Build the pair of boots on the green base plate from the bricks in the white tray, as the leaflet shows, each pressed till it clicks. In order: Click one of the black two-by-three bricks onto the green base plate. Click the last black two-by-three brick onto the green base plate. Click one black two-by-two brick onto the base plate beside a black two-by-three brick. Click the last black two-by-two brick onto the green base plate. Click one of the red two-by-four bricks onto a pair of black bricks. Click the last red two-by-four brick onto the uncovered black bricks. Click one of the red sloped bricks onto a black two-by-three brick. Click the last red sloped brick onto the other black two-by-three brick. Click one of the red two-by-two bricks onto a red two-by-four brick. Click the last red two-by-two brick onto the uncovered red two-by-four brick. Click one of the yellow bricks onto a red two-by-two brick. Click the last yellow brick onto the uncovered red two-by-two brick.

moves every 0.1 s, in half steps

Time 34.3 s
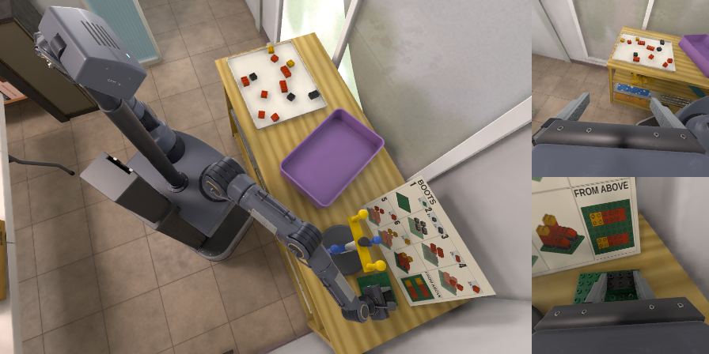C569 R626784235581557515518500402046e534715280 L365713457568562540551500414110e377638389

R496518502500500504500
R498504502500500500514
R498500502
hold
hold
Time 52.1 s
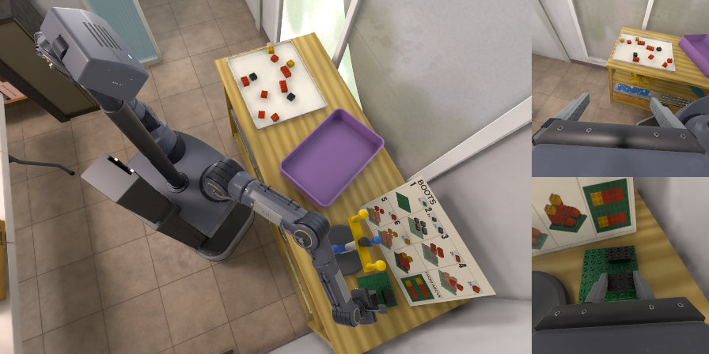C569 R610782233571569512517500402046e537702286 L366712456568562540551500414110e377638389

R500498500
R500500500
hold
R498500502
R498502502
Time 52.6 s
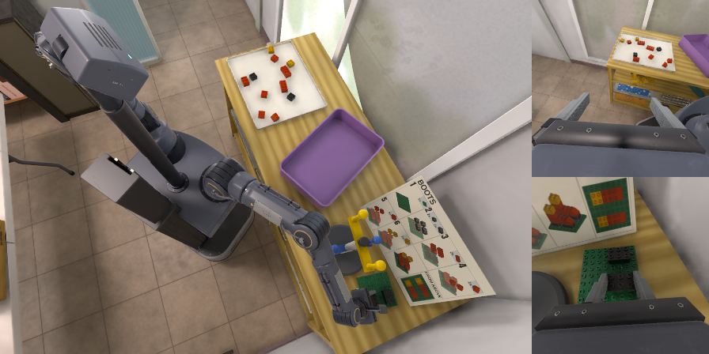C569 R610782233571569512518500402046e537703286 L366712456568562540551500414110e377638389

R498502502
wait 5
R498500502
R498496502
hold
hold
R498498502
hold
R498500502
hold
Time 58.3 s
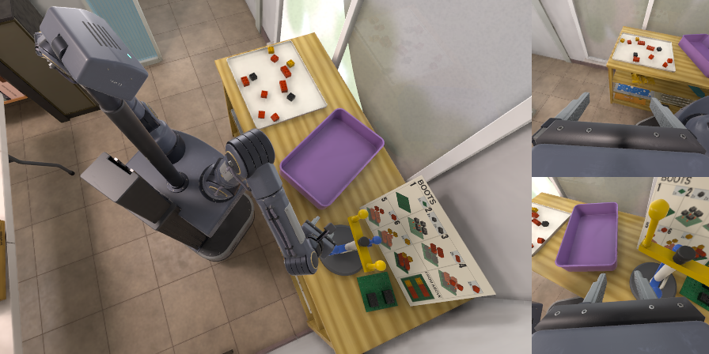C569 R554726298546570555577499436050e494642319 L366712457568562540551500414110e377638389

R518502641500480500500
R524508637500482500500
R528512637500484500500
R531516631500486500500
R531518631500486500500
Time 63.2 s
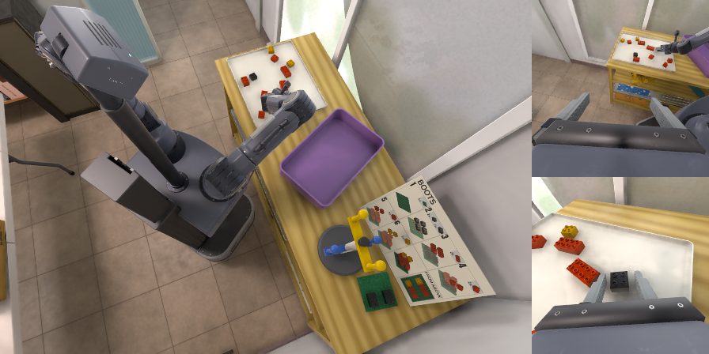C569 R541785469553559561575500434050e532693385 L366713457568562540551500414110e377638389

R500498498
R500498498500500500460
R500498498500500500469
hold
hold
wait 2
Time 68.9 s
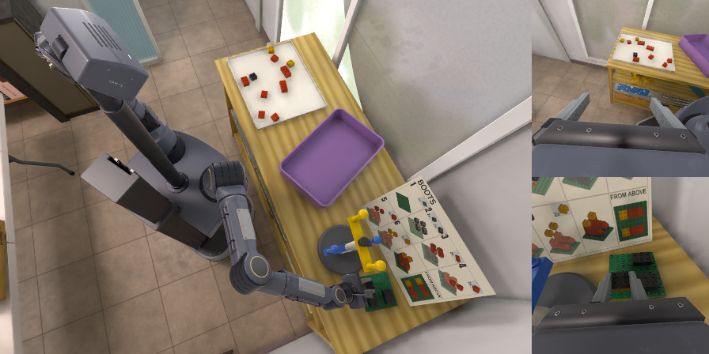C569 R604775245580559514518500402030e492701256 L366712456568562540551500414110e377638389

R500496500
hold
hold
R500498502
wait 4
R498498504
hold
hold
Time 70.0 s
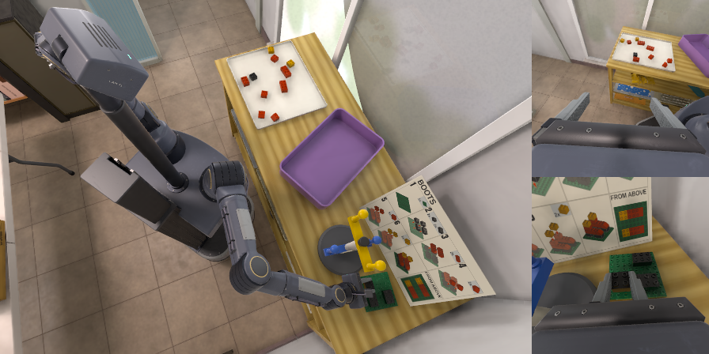C569 R604775246580559514517500402030e492701256 L366712456568562540551500414110e377638389

hold
R500498502
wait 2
R516502505
R534508507
R552512512
R562516513500502500500
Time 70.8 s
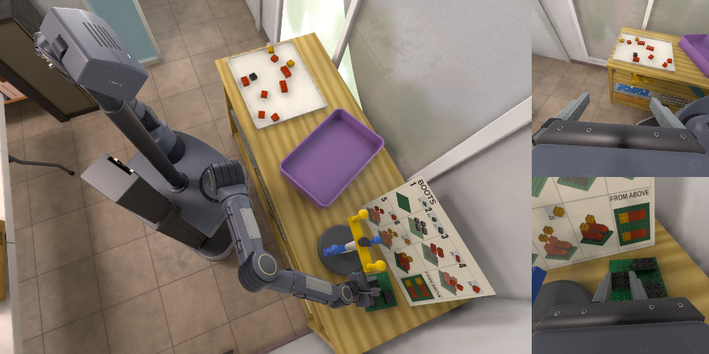C569 R612777247580559514518500402030e498703257 L366712456568562540551500414110e377638389

R565516515
R558516512
R538516510
R520518505
R506516502
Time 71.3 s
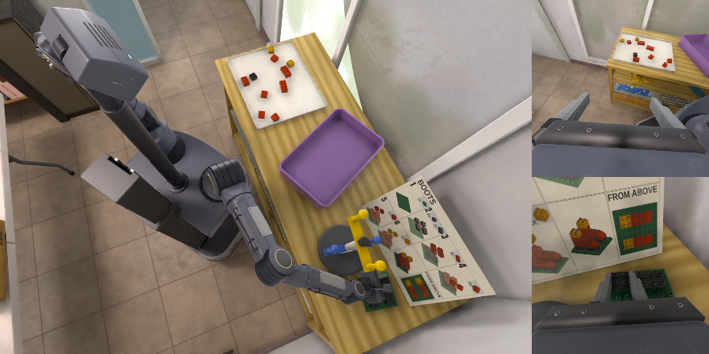C569 R623782249580559514517500401030e510710261 L366712456568562540551500414110e377638389

R502512500
R500508502
R498504502
R498502502
R498502500
hold
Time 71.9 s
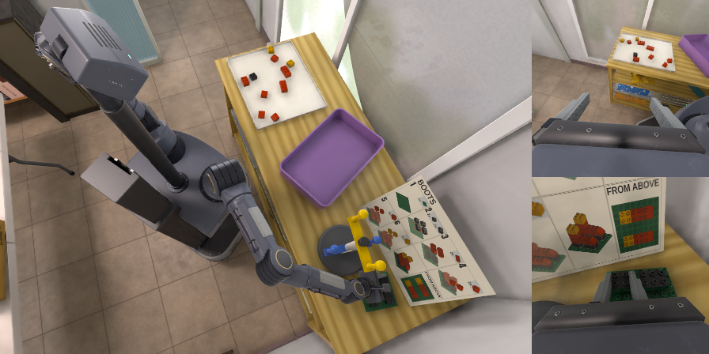C569 R623784249580558514517500401030e510712261 L366712456568562540551500414110e377638389

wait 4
R498506500500500502500
R498512500
R498518500498500504500
R498524500
R498530500
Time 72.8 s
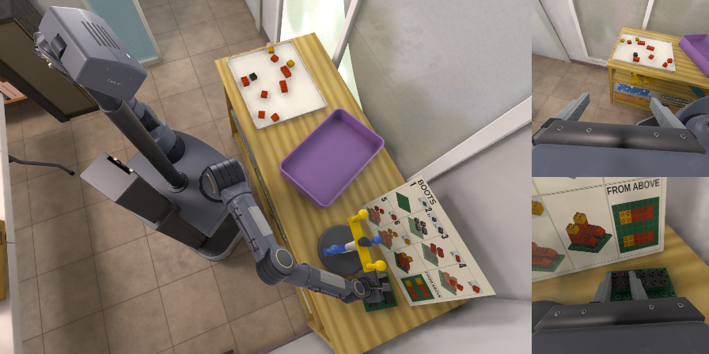C569 R623784249580559513517499401030e511712261 L365713457568562540551500414110e377638389

R498534500
R496536500
hold
R498536500502500508500
hold
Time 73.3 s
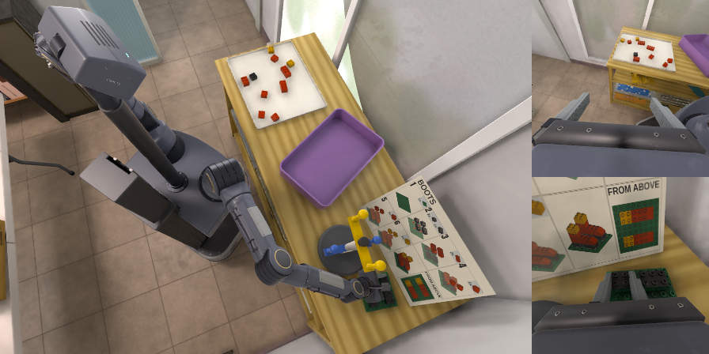C569 R623784249580558513517499401030e511713261 L365713457568562540551500414110e377638389

hold
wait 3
R496538500
R496542500502500508500
R496546500
R496550500
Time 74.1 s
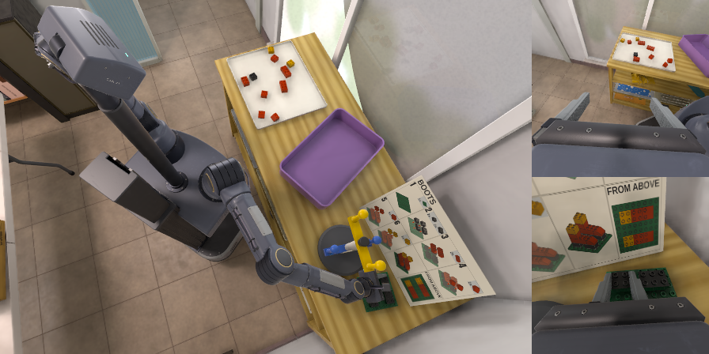C569 R623784249580558513517499401030e511713261 L365713457568562540551500414110e377638389

R496552500
R496556500504500510500
hold
hold
hold
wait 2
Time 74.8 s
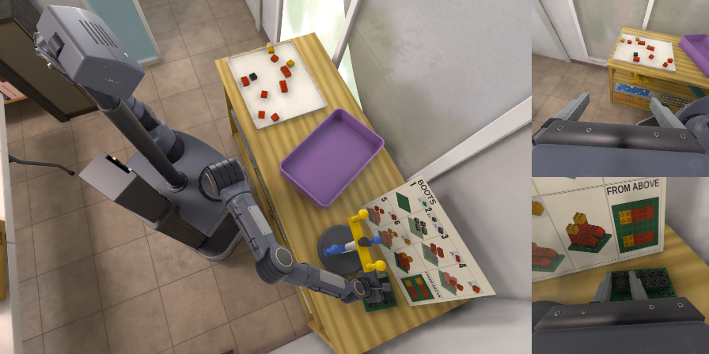C569 R623784249580559513517499401030e512713262 L365713457568562540551500414110e377638388

R498528502502500504500
R498506502500500500510
R500500504500500502508
hold
R500494504
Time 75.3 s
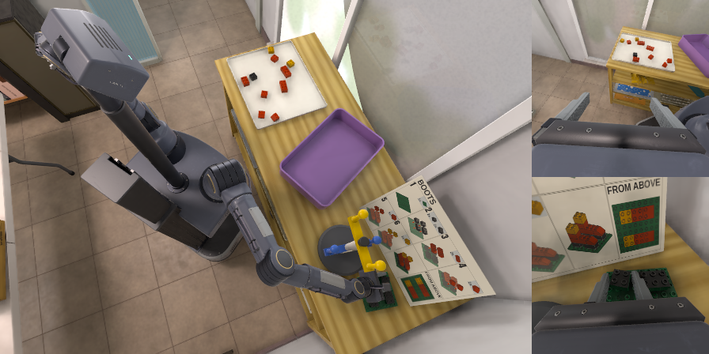C569 R623784249580559513517499401040e510712261 L366712456568562540551500414110e377638389

R498496500500500500500
R498498500
hold
hold
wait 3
R498486502
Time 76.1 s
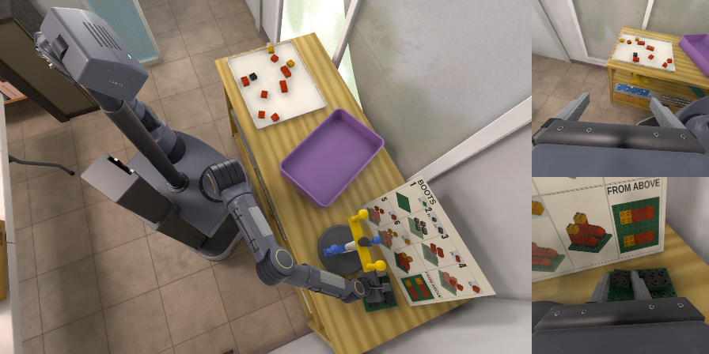C569 R623784249580559513517499401038e510712261 L366712456568562540551500414110e377638389

R498474502
R498468500
R496474500
R496484502
hold
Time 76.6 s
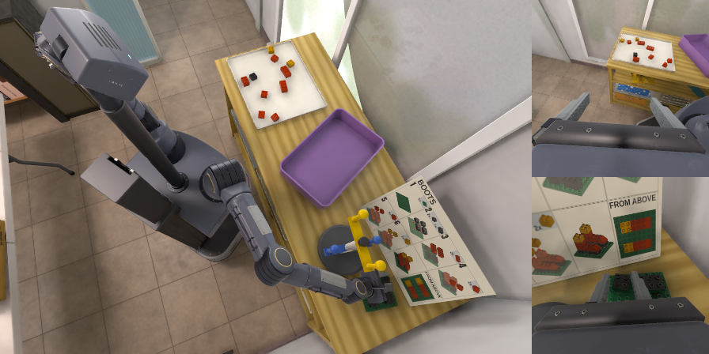C569 R623778249580559513517499401038e509707261 L366712456568562540551500414110e377638389

hold
R500498502500500500462
hold
hold
hold
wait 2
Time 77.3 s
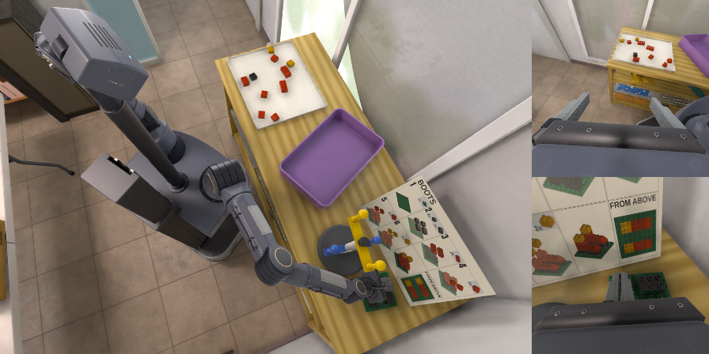C569 R623778250580559513517499401000e510707262 L366712456568562540551500414110e377638389

hold
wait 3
R498506500
R498512500
R500518502
R500518502
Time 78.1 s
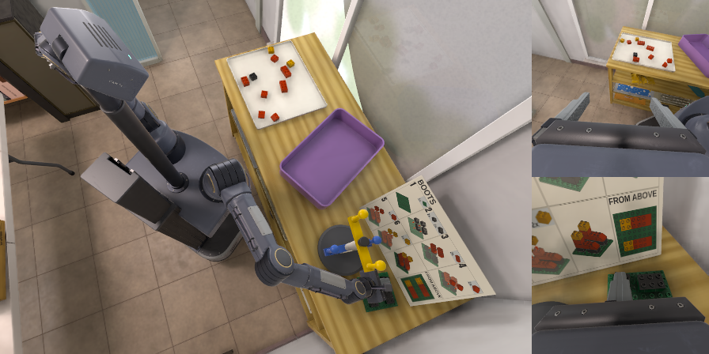C569 R623780249580559513517499401000e510708261 L366712456568562540551500414110e377638389

R498524502
R498534502
R498542502
R498550502
hold
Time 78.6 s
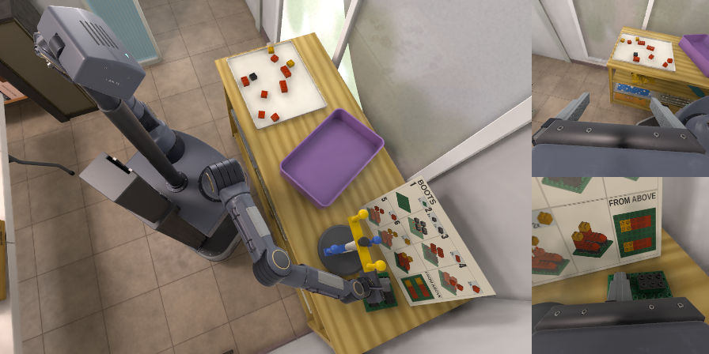C569 R623780249582556513516499401000e509712260 L365713457568561540551500414110e377638389

hold
R498550502
hold
hold
R498554502
R498558502
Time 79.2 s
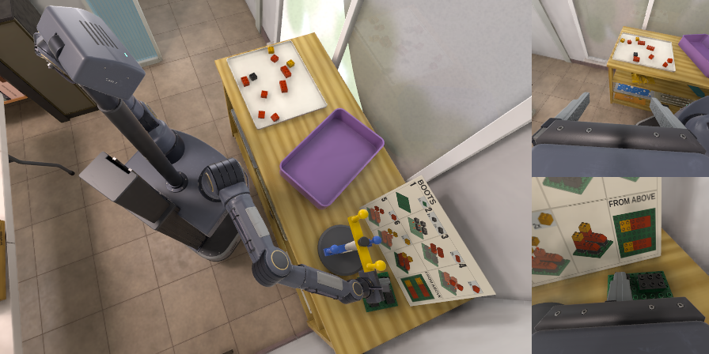C569 R623780249582555514516500401000e509713260 L365713457568561540551500414110e377638388

R498562502
R498564502
R498566502
hold
hold
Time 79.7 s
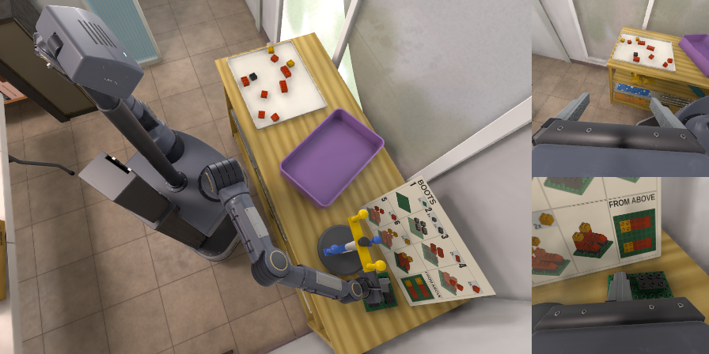C569 R623780249583554514517500401000e508714260 L365713457568561540551500414110e377638388

R498532502498500508500
R498504502500500502500
R498496504
hold
hold
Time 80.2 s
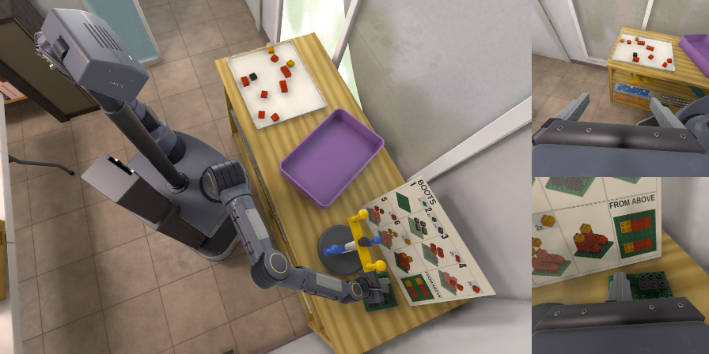C569 R623780250583554514517501401000e507712259 L366712456568562540551500414110e377638389

R500498500
hold
hold
R498494502
R500488502500500502520
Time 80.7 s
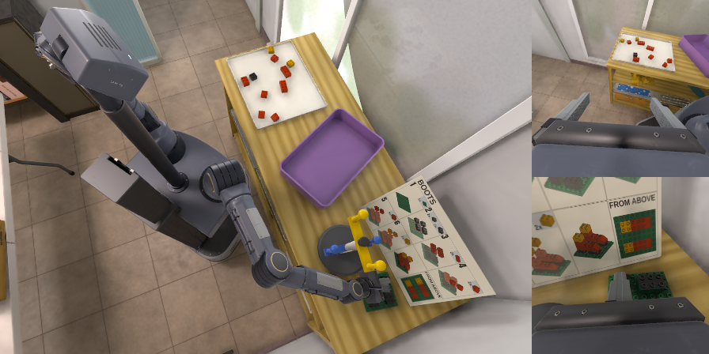C569 R623779250583555514517500401000e507711260 L366712456568562540551500414110e377638389

R500488502500500506500
R502490502498500510539
hold
hold
hold
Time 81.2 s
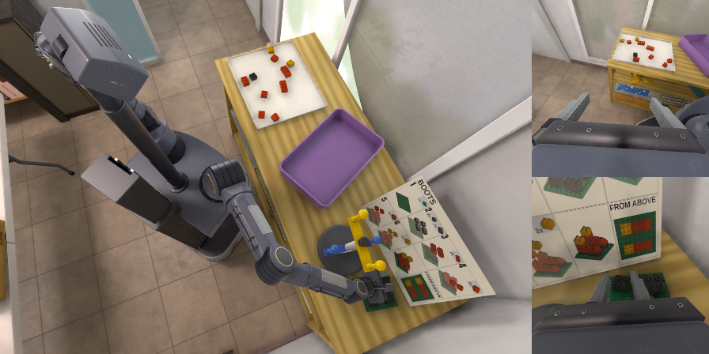C569 R623777250580559513516500401039e510707262 L366712456568562540551500414110e377638389

hold
hold
R500502502500510496503
R502506502500522492500
R502508502500528490500
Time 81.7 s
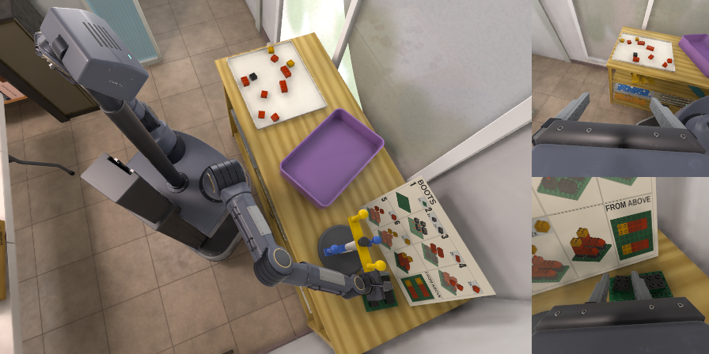C569 R624778250583556506507500400039e509707261 L366712456568562540551500414110e377638389

R502506500500526492500
R502510500500518494500
R502514500
R500514500
R500510502
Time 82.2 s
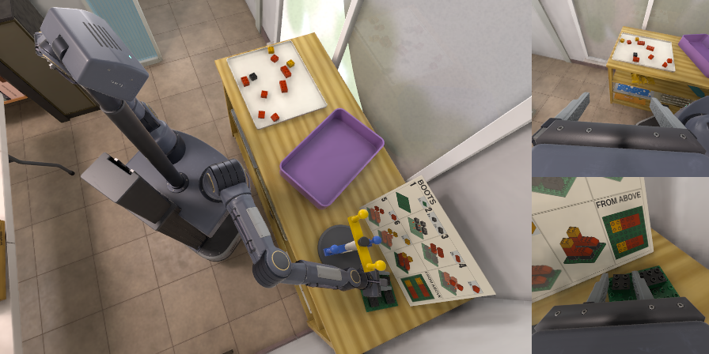C569 R624781249585553497497500400042e508710260 L366712456568562540551500414110e377638389

R498508502
R498506502
hold
hold
R500498500500500500460
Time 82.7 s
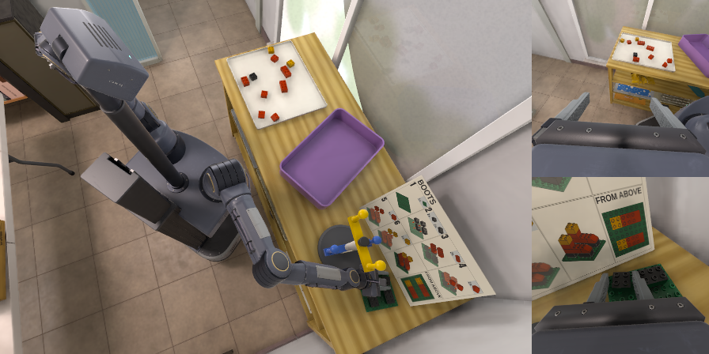C569 R624783250585553497497500400042e508711260 L366712456568562540551500414110e377638389

R500498500500500500460
R500498502500500500460
R498498502500500500461
hold
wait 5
R500494502
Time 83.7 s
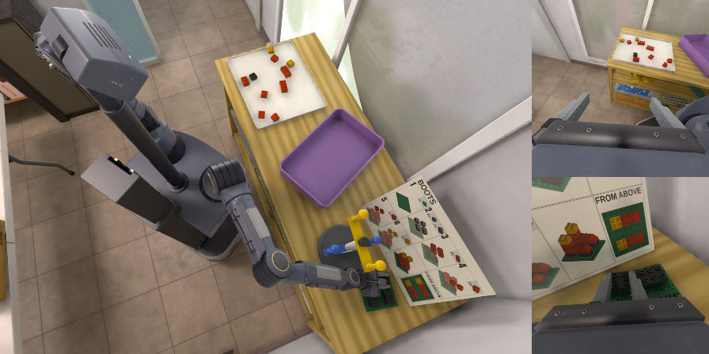C569 R624783249585553497497500400030e508711260 L366712456568562540551500414110e377638389

R500490502500498500500
R498490502500488500500
R494494500500478500500
R492498500500474500500
R494498500500474500500
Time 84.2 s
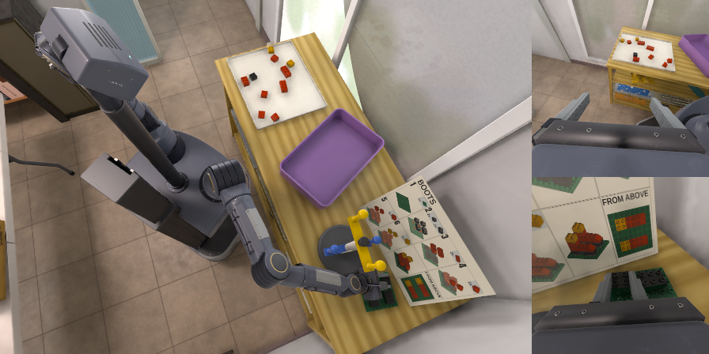C569 R624782249584553508509500400030e507713259 L366712456568562540551500414110e377638389

R496502500500484500500
R498504502
R498504504
R498504502
R498504500
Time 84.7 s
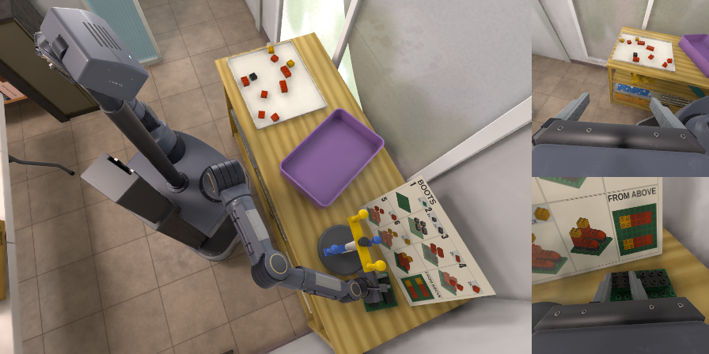C569 R623783249583553514516500401030e507715259 L366712456568562540551500414110e377638389

R500504500
hold
hold
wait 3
R498498502
R498496502
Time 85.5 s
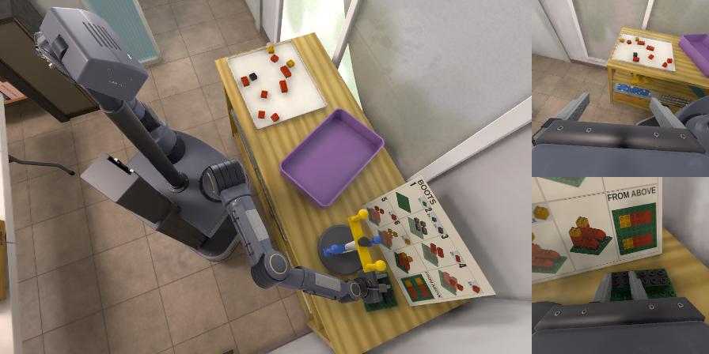C569 R623783249584553514516500401030e507716259 L366712456568562540551500414110e377638389

R500494502
R500496500
hold
R498500500
R498500502
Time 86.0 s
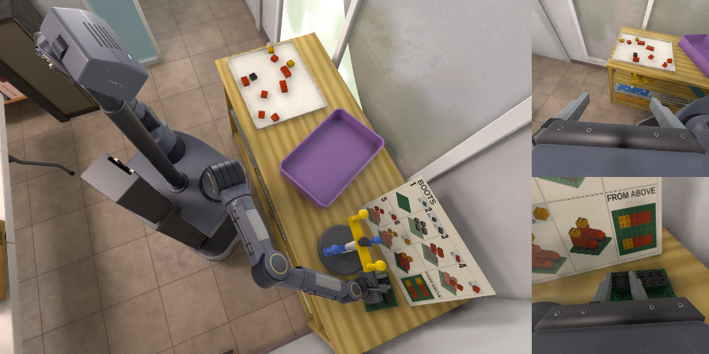C569 R623783249583553514516500401030e507715259 L366712456568562540551500414110e377638389

R498502502
hold
R500504502
hold
hold
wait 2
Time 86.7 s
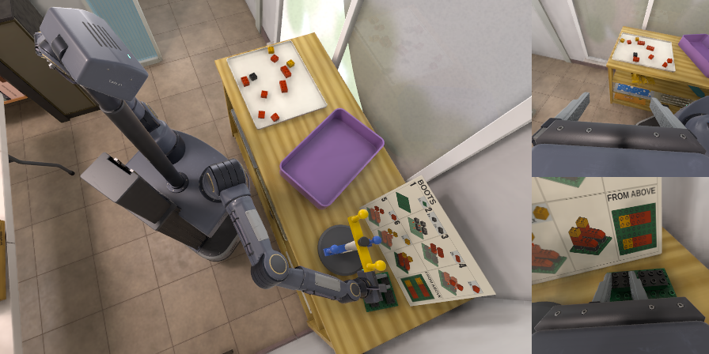C569 R623783249584553513516500401030e507716259 L365712456568562540551500414110e377638389

hold
R498498502
R500494502
R500494500
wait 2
R500500500
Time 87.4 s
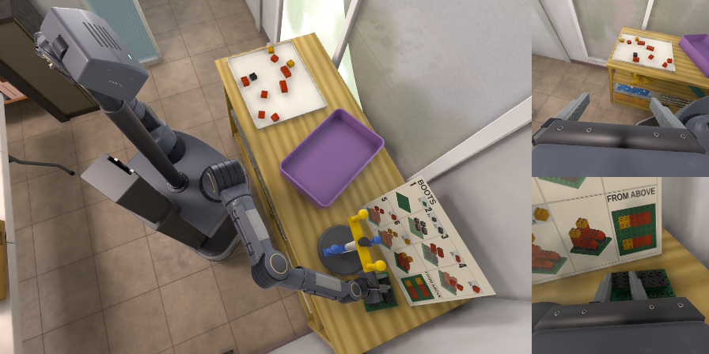C569 R623782249583553514516500401030e507715259 L366712456568562540551500414110e377638389

hold
R500502502
R498502502
R498502502
hold
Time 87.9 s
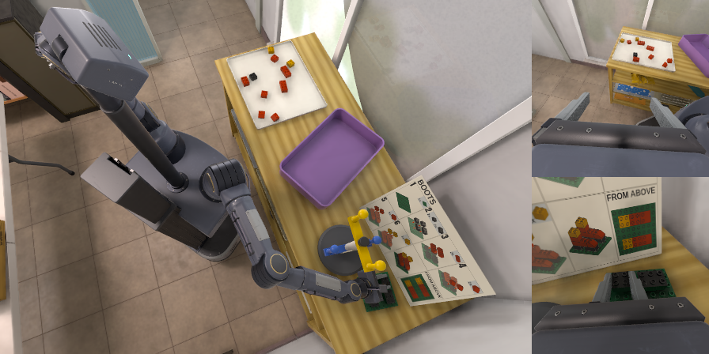C569 R623783249584553514516500401030e507716259 L366712456568562540551500414110e377638389

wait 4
R498498502
R498496502
hold
R498496502
hold
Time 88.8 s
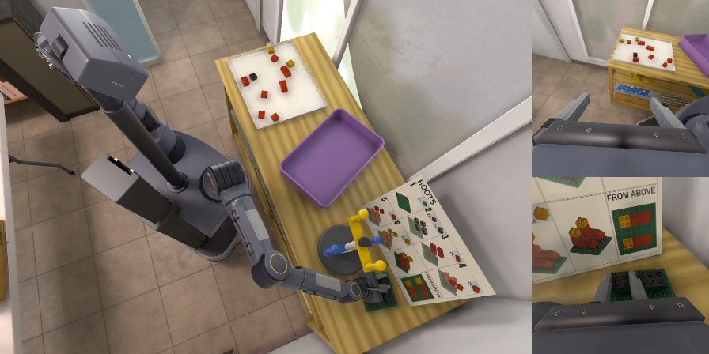C569 R623783249583553514516500401030e507715259 L366712456568562540551500414110e377638389

R498498502
R498500502
R498502502
R500502500
R500502500
hold
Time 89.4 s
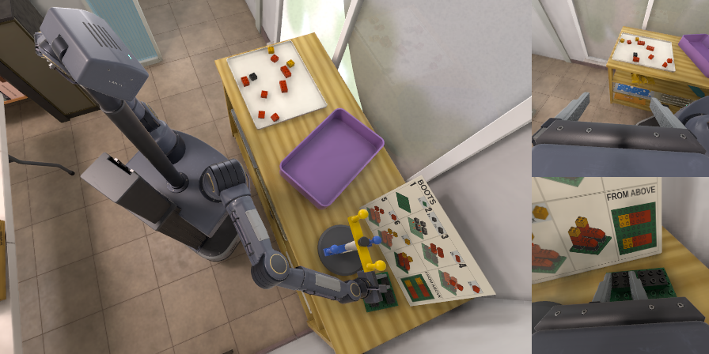C569 R623783249584553514516500401030e507716259 L366712456568562540551500414110e377638389

R498502502
hold
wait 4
R498506502
R498512502500500502500
R498518502500500504500
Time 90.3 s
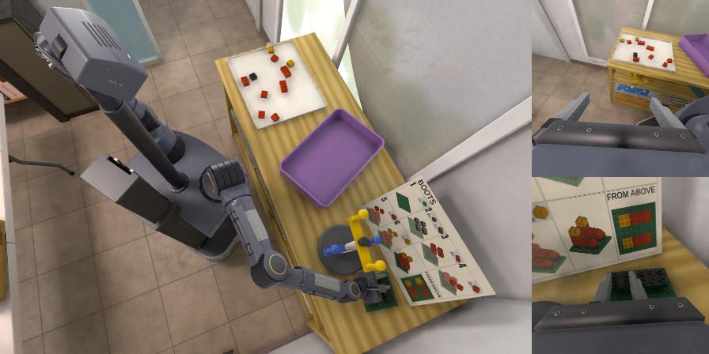C569 R623783249584553514516500401030e507716259 L365712457568562540551500414110e377638389

R498524502
R498528502
R498528502500498506500
R498530502
hold
hold
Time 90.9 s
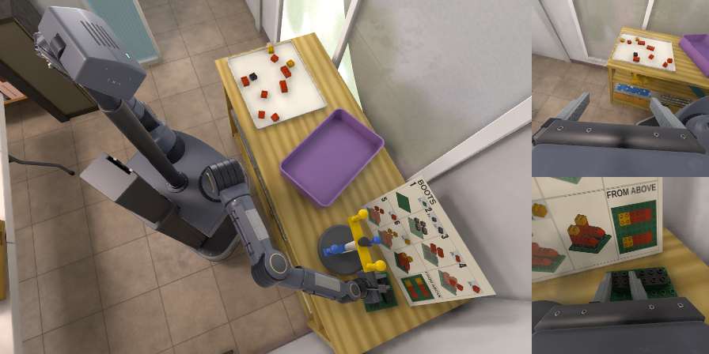C569 R623784249584553514516500401030e507717259 L365713457568562540551500414110e377638389

R498516502500500504500
R500502502500500502510
R500500502500500500508
hold
hold
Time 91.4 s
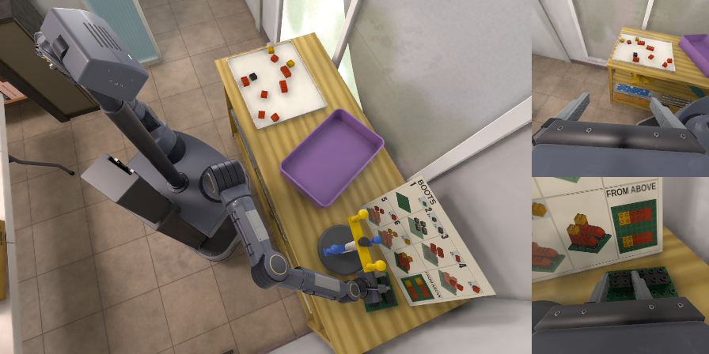C569 R623784249584553514516500401039e507717259 L366712456568562540551500414110e377638389

hold
hold
hold
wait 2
R484482499
R468468497
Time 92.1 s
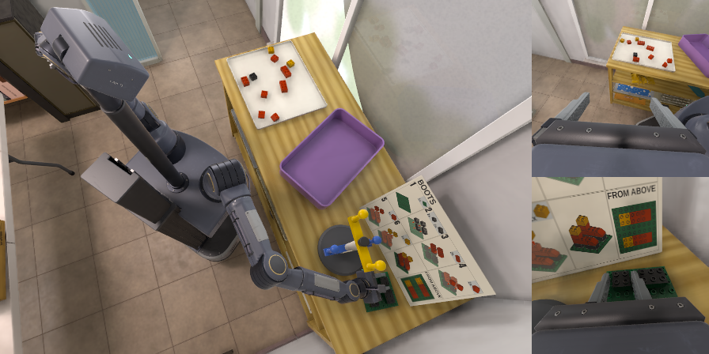C569 R621782249584553514516500401038e506716258 L366712456568562540551500414110e377638389

R458456494
R454456492
R447448486
R437442479500498500505e436458487
R417426473500496500500e416446491
